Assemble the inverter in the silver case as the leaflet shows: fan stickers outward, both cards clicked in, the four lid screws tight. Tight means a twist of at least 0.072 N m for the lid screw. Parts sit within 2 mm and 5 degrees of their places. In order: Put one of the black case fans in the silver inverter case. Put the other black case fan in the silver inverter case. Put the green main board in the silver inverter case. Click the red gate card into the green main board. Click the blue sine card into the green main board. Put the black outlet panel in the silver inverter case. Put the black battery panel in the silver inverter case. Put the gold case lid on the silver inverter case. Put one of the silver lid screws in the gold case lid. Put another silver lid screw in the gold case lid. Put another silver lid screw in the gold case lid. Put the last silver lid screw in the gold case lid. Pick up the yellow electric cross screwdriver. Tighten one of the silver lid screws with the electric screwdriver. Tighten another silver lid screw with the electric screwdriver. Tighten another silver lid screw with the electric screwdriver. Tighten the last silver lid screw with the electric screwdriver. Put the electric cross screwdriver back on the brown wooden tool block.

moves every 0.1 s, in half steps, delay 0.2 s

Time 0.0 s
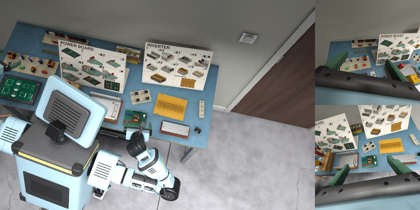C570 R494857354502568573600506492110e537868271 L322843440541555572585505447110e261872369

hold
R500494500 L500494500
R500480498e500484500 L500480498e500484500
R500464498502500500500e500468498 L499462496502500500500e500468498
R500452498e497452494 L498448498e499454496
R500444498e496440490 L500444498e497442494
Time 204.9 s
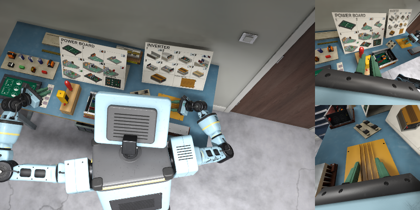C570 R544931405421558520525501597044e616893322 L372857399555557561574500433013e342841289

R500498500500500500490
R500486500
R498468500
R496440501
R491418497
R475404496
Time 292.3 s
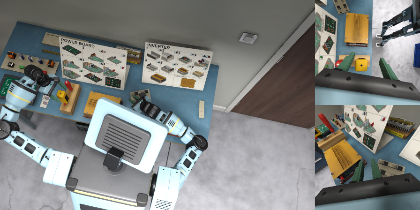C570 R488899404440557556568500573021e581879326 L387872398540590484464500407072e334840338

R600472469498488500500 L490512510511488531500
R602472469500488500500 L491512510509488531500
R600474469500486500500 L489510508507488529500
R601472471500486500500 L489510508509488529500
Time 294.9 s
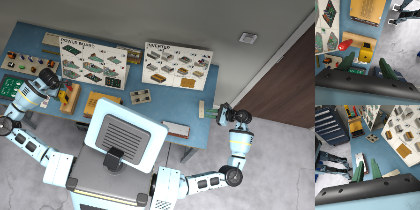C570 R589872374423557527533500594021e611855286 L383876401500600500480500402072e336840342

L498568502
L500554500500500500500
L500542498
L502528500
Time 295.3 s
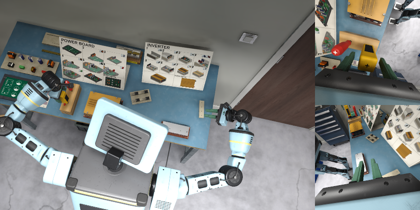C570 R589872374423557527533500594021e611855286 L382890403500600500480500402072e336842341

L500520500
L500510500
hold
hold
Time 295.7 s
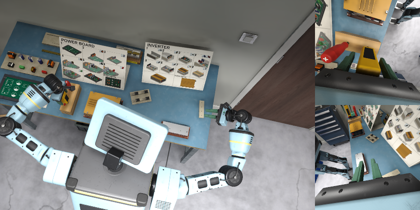C570 R589872374423557527533500594021e611855286 L382896403500600500480500402072e336844341

hold
hold
hold
L502500500
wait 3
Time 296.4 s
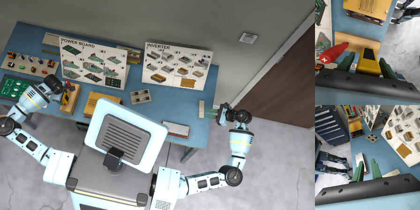C570 R589872374423557527533500594021e611855286 L382896402500600500480500402072e336844341

L500500500500500500460
L500500500500500500460
L500500500500500500460
L500500500500500500460
L500500500500500500490
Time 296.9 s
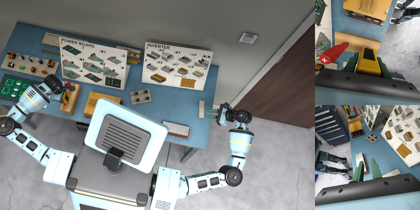C570 R589872374423557527533500594021e611855286 L382896402500600500480500402042e336844341

L500500500500500500490
L500500500500500500490
hold
L500492500
L500480500
L500456500
L500430500
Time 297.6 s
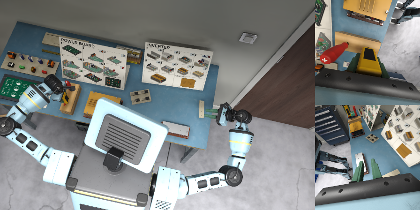C570 R589872374423557527533500594021e611855286 L382895403500600500480500402042e336843341

L513416492
L535420482
L561444467
L584474457e521484527
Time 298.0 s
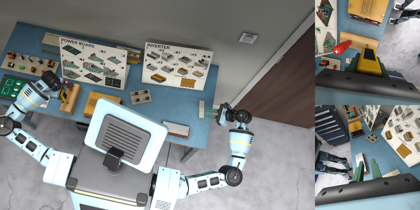C570 R589872374423557527533500594021e611855286 L384881402499600501481500402042e337840343

L593492452e523486531
L593498452e528490536
L584500457e533490537
L567500466
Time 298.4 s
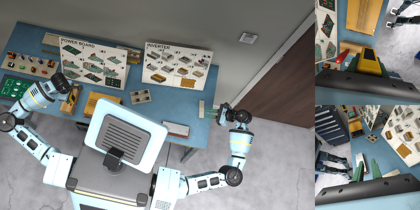C570 R589872374423557527533500594021e611855286 L402875392500600500480500402042e342837349

L543498479
L519500491
hold
hold
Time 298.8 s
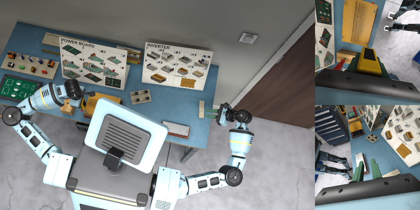C570 R589872374423557527533500594021e611855286 L415876386500600500480500402042e346836354

hold
hold
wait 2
L499504504
L497510509
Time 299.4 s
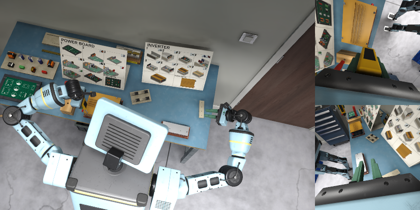C570 R589872374423557527533500594021e611855286 L415876386500600500480500402042e346836354

L497512507
L498508502
L500506500
L500506500
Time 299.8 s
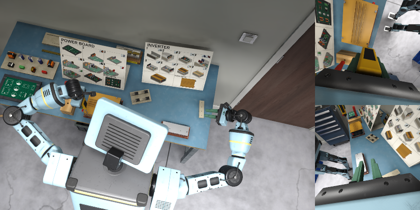C570 R589872374423557527533500594021e611855286 L414878388500600500480500402042e346837354

L500508500
L500510500
hold
hold
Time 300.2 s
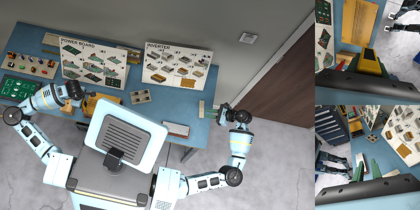C570 R589872374423557527533500594021e611855286 L415878388500600500480500402042e346837354

hold
L500512500
hold
L500514500
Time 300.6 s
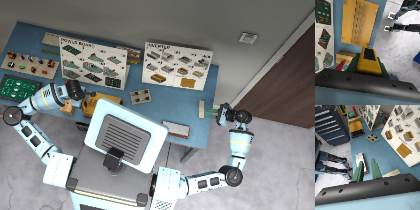C570 R589872374423557527533500594021e611855286 L415879388500600500480500402042e346837354

hold
hold
hold
L500514500
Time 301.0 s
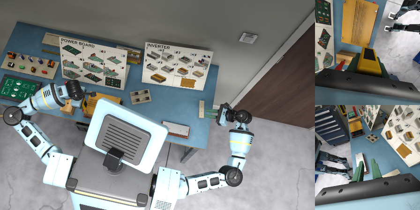C570 R589872374423557527533500594021e611855286 L415879388500600500480500402042e346837354

hold
hold
hold
L500514500
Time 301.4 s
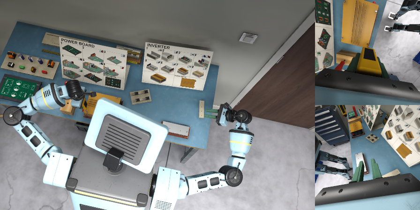C570 R589872374423557527533500594021e611855286 L415879388500600500480500402042e346838354

hold
hold
hold
L500514500
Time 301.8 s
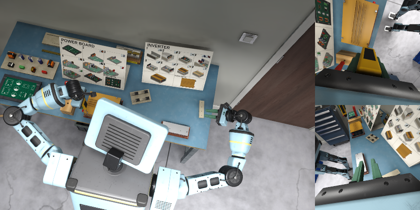C570 R589872374423557527533500594021e611855286 L415879388500600500480500402042e346838354

hold
hold
L498514500
hold
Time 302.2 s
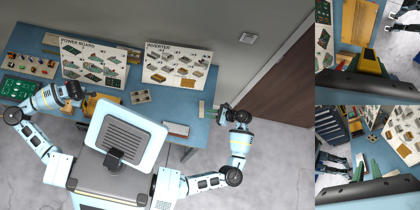C570 R589872374423557527533500594021e611855286 L415879388500600500480500402042e346838354

L500514500
hold
L500514500
hold
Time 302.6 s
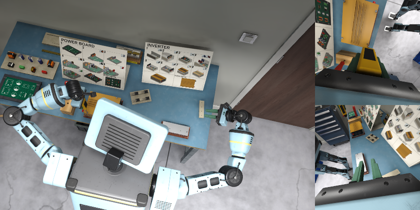C570 R589872374423557527533500594021e611855286 L415880388500600500480500402042e346838354

hold
hold
hold
hold
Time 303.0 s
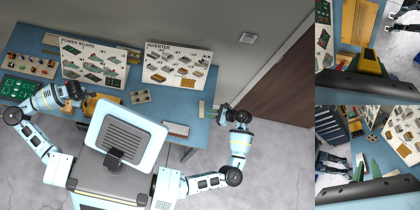C570 R589872374423557527533500594021e611855286 L415880388500600500480500402042e346838354

hold
hold
hold
R498500500
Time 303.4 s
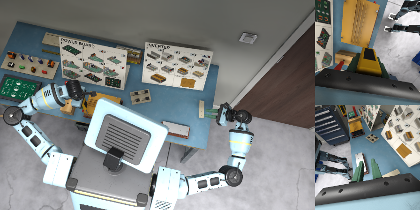C570 R589872374423557527533500594021e611855286 L415880388500600500483500402042e346838354

hold
hold
L500506498
L500500498
L500498500500500500500
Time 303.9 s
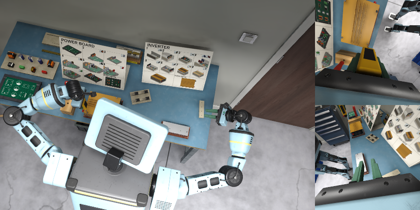C570 R589872374423557527533500594021e611855286 L415880388500600500482500402042e346838354

L500498500500494500500
L500496500500490500500
L500492500500490500500
L500486500
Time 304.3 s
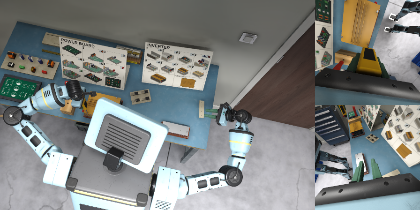C570 R589872374423557527533500594021e611855286 L415879388500600500487500401042e346838354

L500484500
L500488500
hold
hold
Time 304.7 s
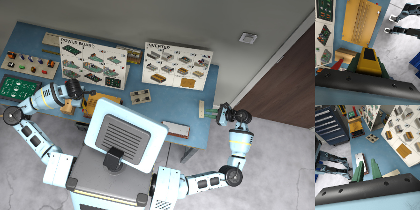C570 R589872374423557527533500594021e611855286 L414877388500600500488500401042e346837354

hold
L524484512
L549468526
L565460536
L572462541500498502500e571470551
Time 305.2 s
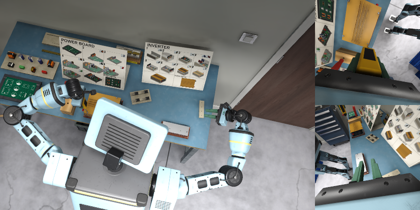C570 R588872374423557527533500594021e611855286 L418875389500600500488500401042e351835359

L578470544
L581482545500500502500
L583498547
L583510547502500502500
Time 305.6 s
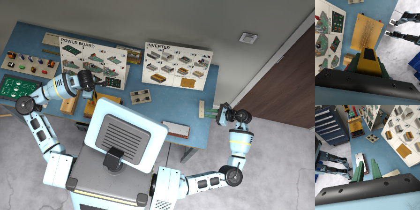C570 R589872374423557527533500594021e611855286 L434868399499600500489499401042e368830370

L578524544
L574530540
L558526533
L542520523
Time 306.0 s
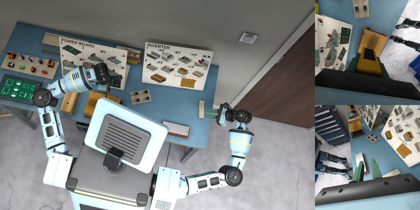C570 R589872374423557527533500594021e611855286 L452871409498600500489500401042e386831377

L520512513
hold
L500498500
hold
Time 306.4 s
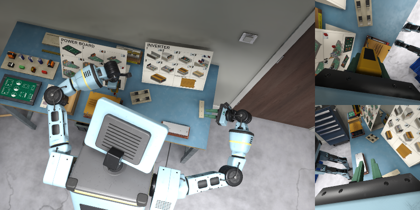C570 R589872374423557527533500594021e611855286 L459875413498600500489500401042e392832378

hold
hold
hold
L500508498
L501516496
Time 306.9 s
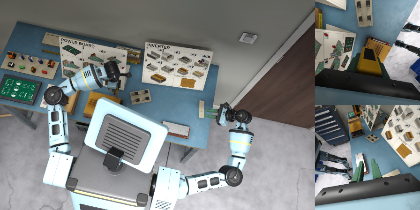C570 R589872374423557527533500594021e611855286 L459875413498600500489500401042e392832378

L499516496
L500510498
L500508500
L500506500
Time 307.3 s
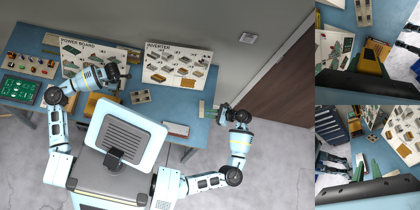C570 R589872374423557527533500594021e611855286 L459878412498600500489500401042e392834379

L500508500
L500510500
hold
hold
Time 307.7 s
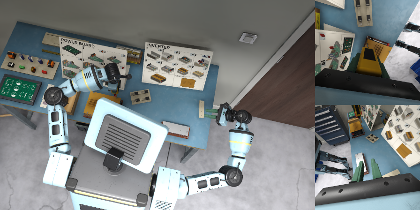C570 R589872374423557527533500594021e611855286 L459879412498600500489500401042e392834379

hold
L500512500
L500514500
hold
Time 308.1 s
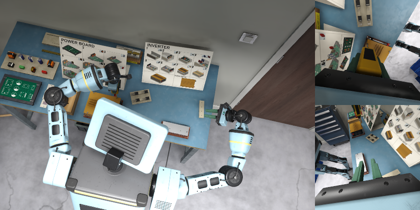C570 R589872374423557527533500594021e611855286 L459879412498600501489500401042e392834379

hold
hold
L500514500
hold
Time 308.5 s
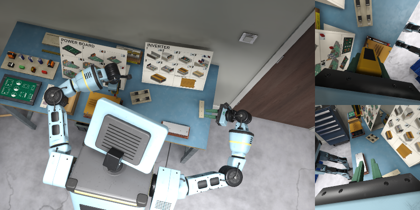C570 R589872374423557527533500594021e611855286 L460879412498600501489500401042e392835379

hold
L500514502
hold
L500514500
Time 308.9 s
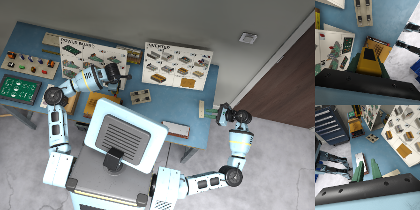C570 R589872374423557527533500594021e611855286 L460879412498600500489500401042e392835379

hold
L500516500
hold
hold
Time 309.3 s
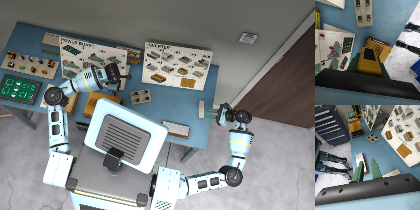C570 R589872374423557527533500594021e611855286 L460879412498600501489500401042e392835379

hold
hold
hold
hold
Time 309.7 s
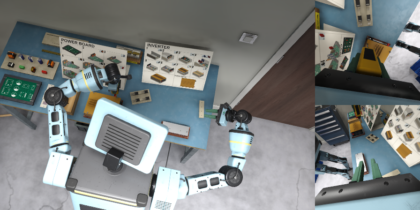C570 R589872374423557527533500594021e611855286 L460879412498600501489500401042e392835379

L500516502
hold
hold
hold
